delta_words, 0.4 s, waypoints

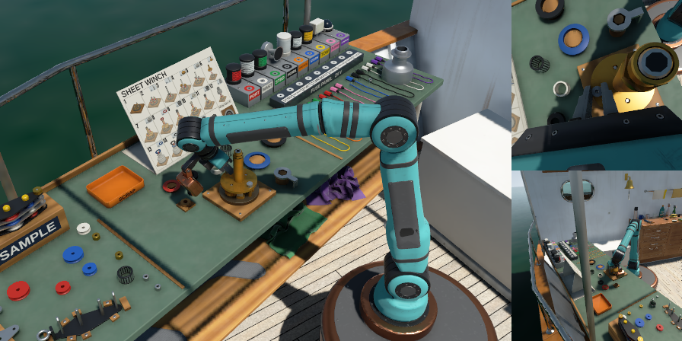R -92 1077 1301, 40 85 35, 65 0 -76, 18. Base. Camera 1168, 0 64 77, 100 0 0

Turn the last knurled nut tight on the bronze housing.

R left 1 down 1 away 1 cw 35 close 18 B500500500
